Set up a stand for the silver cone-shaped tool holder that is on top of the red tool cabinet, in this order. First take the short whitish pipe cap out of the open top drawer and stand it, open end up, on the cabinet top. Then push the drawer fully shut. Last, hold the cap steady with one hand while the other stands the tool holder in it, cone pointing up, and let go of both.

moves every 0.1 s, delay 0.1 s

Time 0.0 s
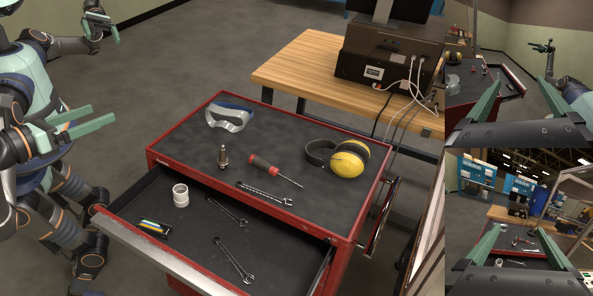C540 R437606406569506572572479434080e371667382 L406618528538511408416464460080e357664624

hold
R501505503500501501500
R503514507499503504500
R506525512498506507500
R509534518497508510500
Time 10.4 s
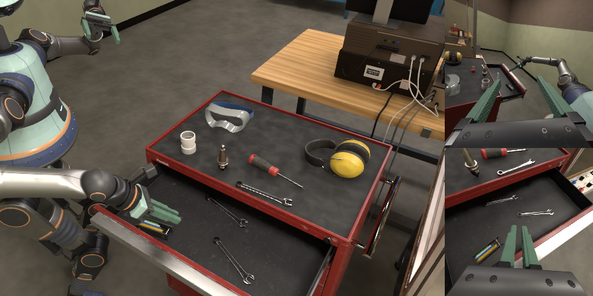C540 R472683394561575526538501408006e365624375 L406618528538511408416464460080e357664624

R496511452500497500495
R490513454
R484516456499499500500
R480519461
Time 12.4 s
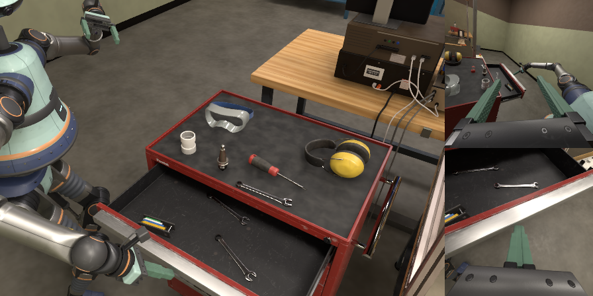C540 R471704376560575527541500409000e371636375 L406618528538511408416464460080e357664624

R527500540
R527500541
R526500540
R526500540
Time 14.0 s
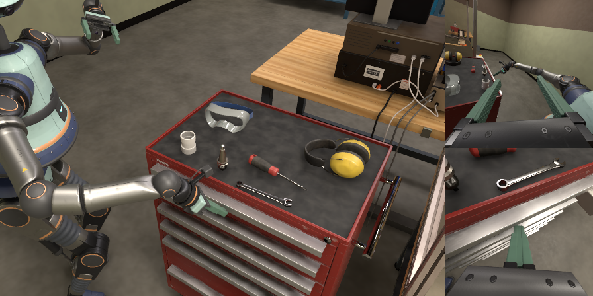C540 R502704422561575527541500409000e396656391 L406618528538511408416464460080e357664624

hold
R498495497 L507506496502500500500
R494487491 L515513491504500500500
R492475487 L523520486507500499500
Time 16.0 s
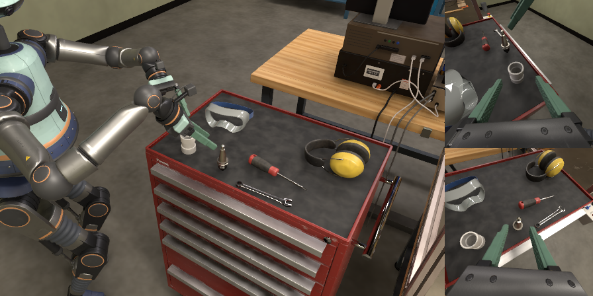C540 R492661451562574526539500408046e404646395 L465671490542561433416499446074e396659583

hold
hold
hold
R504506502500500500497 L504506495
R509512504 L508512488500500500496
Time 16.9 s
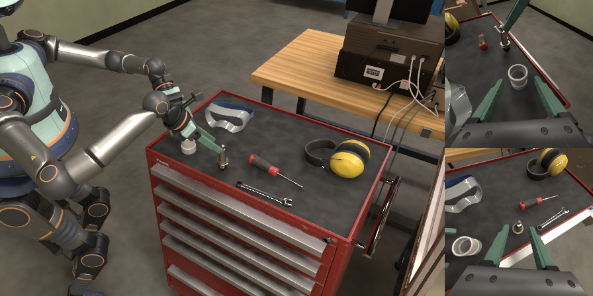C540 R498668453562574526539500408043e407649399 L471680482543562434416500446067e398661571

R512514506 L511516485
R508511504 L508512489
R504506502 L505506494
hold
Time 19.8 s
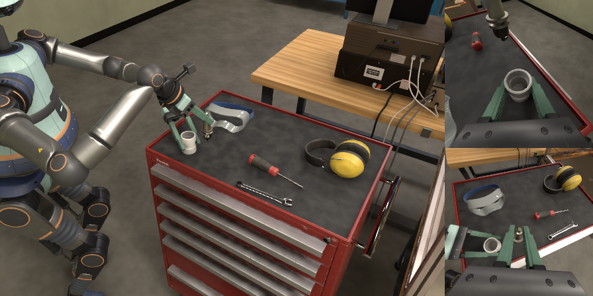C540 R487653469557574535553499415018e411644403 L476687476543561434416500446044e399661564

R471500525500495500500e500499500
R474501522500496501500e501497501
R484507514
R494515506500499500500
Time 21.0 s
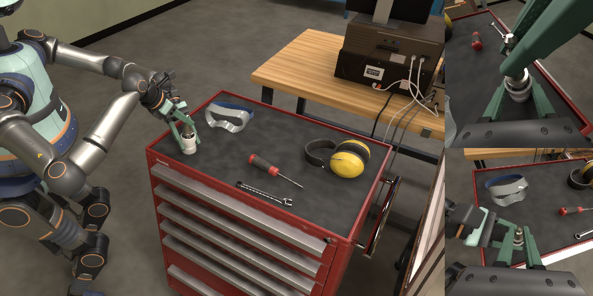C540 R475664481554574540559500419018e409648401 L476687476543561434416500446044e399661564

R499501500
R499502500
R499504500
R500505500
R500507500
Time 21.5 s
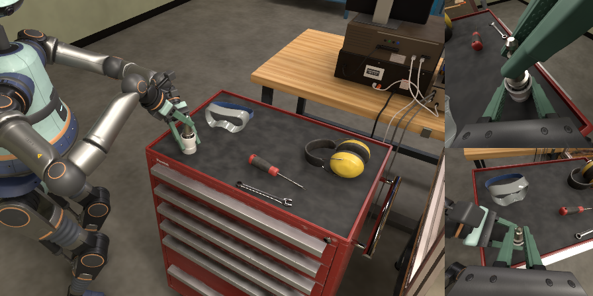C540 R475666481554574540559500419018e409649400 L476687476543561434416500446044e399661564

R500508500
R499509500
R499510500
R499511500
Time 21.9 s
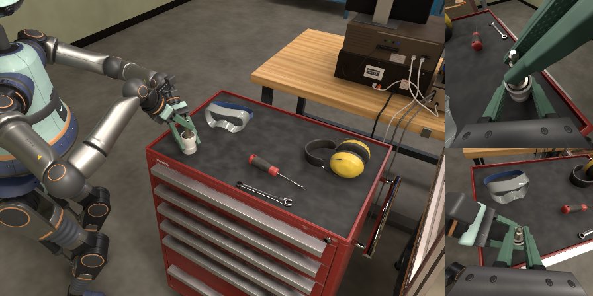C540 R475669481554574540559500419018e408650400 L476687476543561434416500446044e399661564

R500511500
R500507500
hold
hold
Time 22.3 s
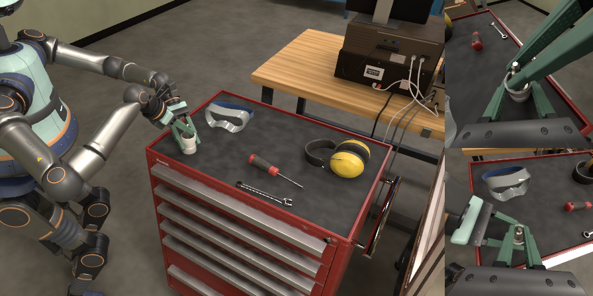C540 R475673481554574540559500419018e407652399 L476687476543561434416500446044e399661564

R500502500500500500520 L500500500500500501524
hold
L500500500500500500500
hold
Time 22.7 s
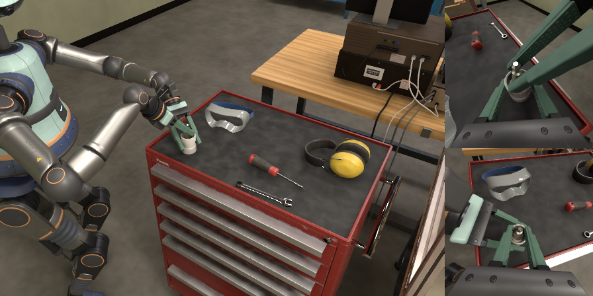C540 R475673481554574540559500419034e407652399 L476687476542562434416500446059e399661564

hold
hold
R498496498 L498497503
R493490495 L495493508
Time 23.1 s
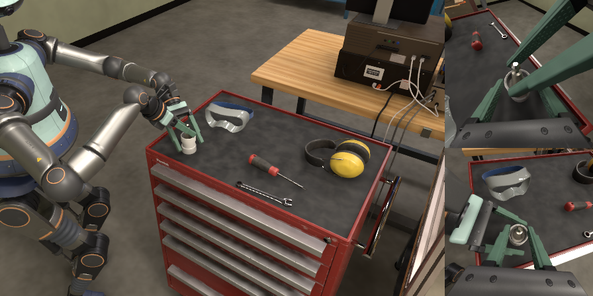C540 R474673481554574540559500419038e407652399 L476686476543562434416500446068e399661565

R488482491500500500503 L491486515
R483474488 L486479521501500500500
R481466486500500501516 L484472524503500502505
R482460486 L485465523505500504500
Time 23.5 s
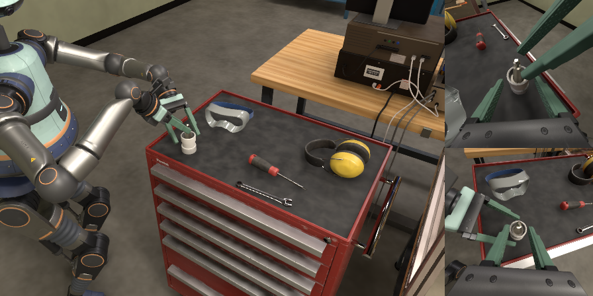C540 R470666477554574540559500419041e405649396 L472681482543562434416500446068e398661572

R485458488500500500524 L487463520507500505506
R489461491 L489465516508501505500
R492469494500500500515 L492472512507501505500
R495479496 L495480508505500504500
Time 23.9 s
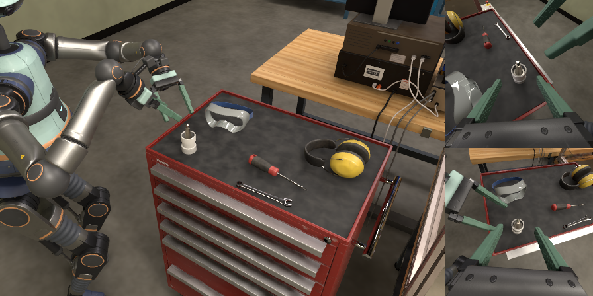C540 R462647472554574540559500419078e404641394 L466664492538571441416500446078e400647577

R497488497 L497489504503500502500
hold
R500499500
L500500500
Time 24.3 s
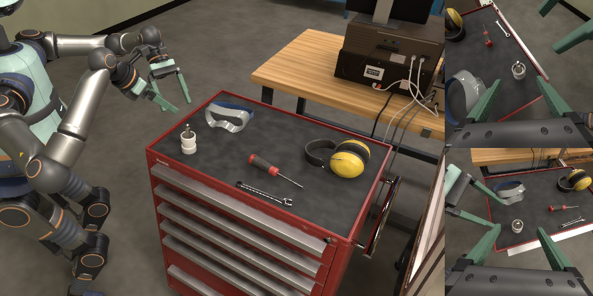C540 R461642471554574540559500419080e404640394 L465660493536574444416500446078e401644577

hold
hold
hold
hold
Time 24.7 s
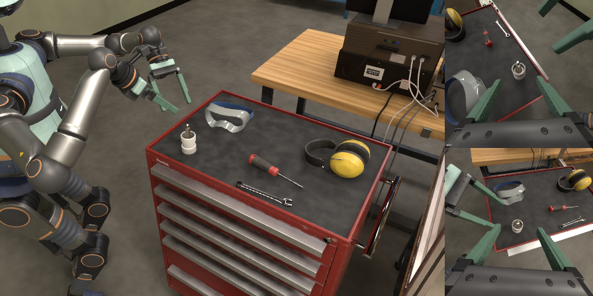C540 R461642471554574540559500419080e404640394 L464659493536574444416500446078e401644577

hold
hold
hold
hold
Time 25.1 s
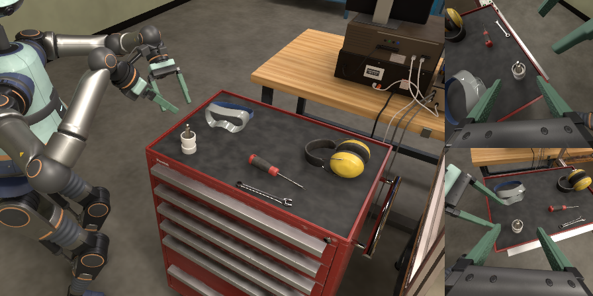C540 R461642471554574540559500419080e404640394 L464659493536574444416500446078e401644577

done
